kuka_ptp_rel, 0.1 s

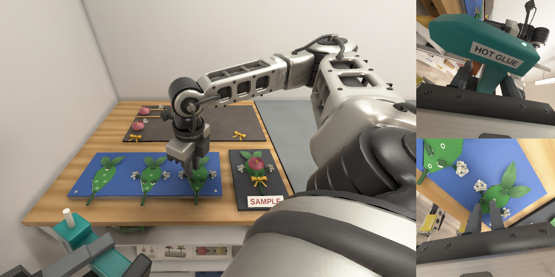R joints 101 66 -107 129 -91 81 47, 340 -244 921, 1 1 -100, 26 -97 -1, 16. L joints 3 33 -27 136 88 -56 -136, 267 -16 979, 0 -98 -18, 0 -18 98, 53. Torso joints 397. Base. Head -46 40. Camera 99 -61 1279, 54 -55 -64, -71 -70 0

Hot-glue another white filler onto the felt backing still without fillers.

R: PTP_REL {A1 0.15, A2 1.22, A3 0.53, A4 -1.08, A5 0.30, A6 0.05, A7 -4.98}
L: GRIP(52.0)
